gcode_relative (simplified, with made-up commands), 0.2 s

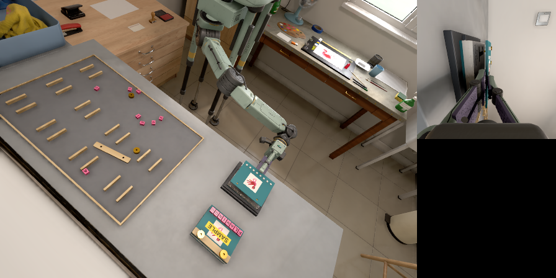R 636 617 846, 99 -3 -14, 14 0 99, 3. Base. Camera 1180 486 1554, -58 -14 -80, -56 79 26

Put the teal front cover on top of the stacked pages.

G91 G1 X-0.6 Y0.0 Z-1.1 A0.0 B0.0 C0.0 S0.1
